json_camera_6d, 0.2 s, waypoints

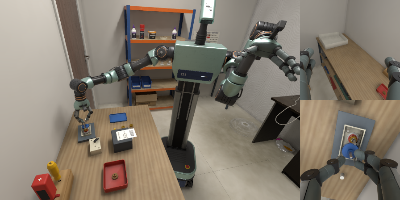R -421 124 936, -7 87 49, -78 26 -57, 15, tips 0 -17 146, 12 16 147, -12 16 147. L 334 -97 420, -43 69 -59, -90 -34 25, 126, tips 0 75 145, 12 -74 147, -12 -74 147. Base. Camera 724, 5 -85 -52
{"right": {"position": [-0.421, 0.124, 0.936], "rotation": [0.624, 0.422, -0.657, -0.778, 0.256, -0.574], "gripper": 0.015, "thumb": [0.000, -0.017, 0.146], "index": [0.012, 0.016, 0.147], "middle": [-0.012, 0.016, 0.147]}, "left": {"position": [0.334, -0.097, 0.420], "rotation": [0.027, -0.638, -0.770, -0.904, -0.343, 0.253], "gripper": 0.126, "thumb": [0.000, 0.075, 0.145], "index": [0.012, -0.074, 0.147], "middle": [-0.012, -0.074, 0.147]}, "base": [0.000, 0.000, 0.000]}

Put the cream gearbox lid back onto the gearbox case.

{"right": {"position": [-0.373, 0.161, 0.882], "rotation": [0.465, 0.471, -0.750, -0.883, 0.194, -0.427], "gripper": 0.070, "thumb": [0.000, -0.044, 0.146], "index": [0.012, 0.043, 0.147], "middle": [-0.012, 0.043, 0.147]}, "left": {"position": [0.335, -0.097, 0.419], "rotation": [0.028, -0.638, -0.770, -0.904, -0.345, 0.252], "gripper": 0.126, "thumb": [0.000, 0.075, 0.145], "index": [0.012, -0.074, 0.147], "middle": [-0.012, -0.074, 0.147]}, "base": [0.000, 0.000, 0.000]}
